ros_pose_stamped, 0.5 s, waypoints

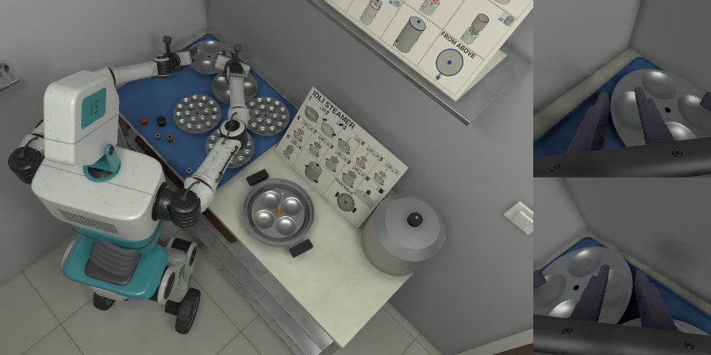R 837 -129 881, 77 34 -54, 16 -93 -34, 38. L 811 30 879, 84 -6 -54, 15 -93 34, 38. Base. Camera -455 -540 2394, 46 7 -88, 26 -96 6
right_pose: {position: {x: 0.8367, y: -0.1287, z: 0.8812}, orientation: {x: -0.877, y: 0.004, z: -0.440, w: 0.193}}
right_gripper: {position: 0.0379}
left_pose: {position: {x: 0.8105, y: 0.0301, z: 0.8794}, orientation: {x: 0.864, y: 0.150, z: 0.466, w: 0.116}}
left_gripper: {position: 0.0377}
base: {forward: 0.0000, left: 0.0000, turn_left: 0.000}

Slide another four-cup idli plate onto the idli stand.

right_pose: {position: {x: 0.8352, y: -0.1167, z: 0.8738}, orientation: {x: -0.877, y: 0.003, z: -0.440, w: 0.193}}
left_pose: {position: {x: 0.8124, y: 0.0189, z: 0.8732}, orientation: {x: 0.864, y: 0.150, z: 0.466, w: 0.116}}
base: {forward: -0.0001, left: 0.0000, turn_left: 0.000}
